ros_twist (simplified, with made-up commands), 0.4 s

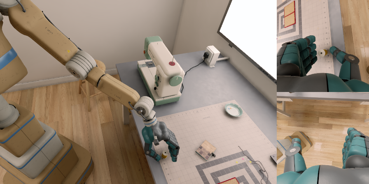R 656 -255 1052, 20 34 -92, 76 -65 -8, 156, tips 0 -96 181, 43 93 184, 14 93 184, -14 93 184, -43 93 184. L 765 247 811, 57 -19 -80, -71 -61 -36, 47, tips 0 38 180, 43 -35 184, 14 -35 184, -14 -35 184, -43 -35 184. Camera 793 -141 1631, -29 61 -74, 88 47 4

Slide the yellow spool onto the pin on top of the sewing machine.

right_twist: {linear: {x: 0.000, y: 0.000, z: 0.000}, angular: {x: 0.00, y: 0.00, z: 0.00}}
right_gripper: {position: 0.156}
right_thumb: {thumb_x: 0.000, thumb_y: 0.000, thumb_z: 0.000}
right_index: {index_x: 0.000, index_y: 0.000, index_z: 0.000}
right_middle: {middle_x: 0.000, middle_y: 0.000, middle_z: 0.000}
right_ring: {ring_x: 0.000, ring_y: 0.000, ring_z: 0.000}
right_little: {little_x: 0.000, little_y: 0.000, little_z: 0.000}
left_twist: {linear: {x: 0.003, y: 0.004, z: -0.024}, angular: {x: 0.00, y: 0.00, z: 0.00}}
left_gripper: {position: 0.047}
left_thumb: {thumb_x: 0.000, thumb_y: 0.000, thumb_z: 0.000}
left_index: {index_x: 0.000, index_y: 0.000, index_z: 0.000}
left_middle: {middle_x: 0.000, middle_y: 0.000, middle_z: 0.000}
left_ring: {ring_x: 0.000, ring_y: 0.000, ring_z: 0.000}
left_little: {little_x: 0.000, little_y: 0.000, little_z: 0.000}
